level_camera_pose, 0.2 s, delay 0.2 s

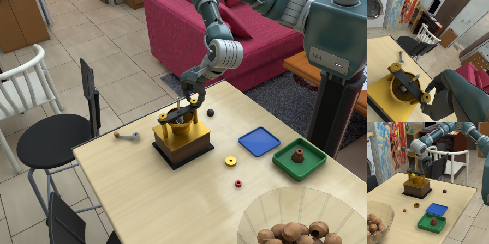R -11 623 780, 0 100 1, -71 -1 70, 12, tips 13 28 124, 16 66 125, 7 43 66, -10 40 59, -22 41 53. Camera 796, -5 67 74, 100 7 0
R497656445500600501429499570012t500500500i500500500m500500500r500500500l500500500

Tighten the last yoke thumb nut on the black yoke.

R497655446500600501400500505021t502494500i500505500m500500506r500500504l500500502
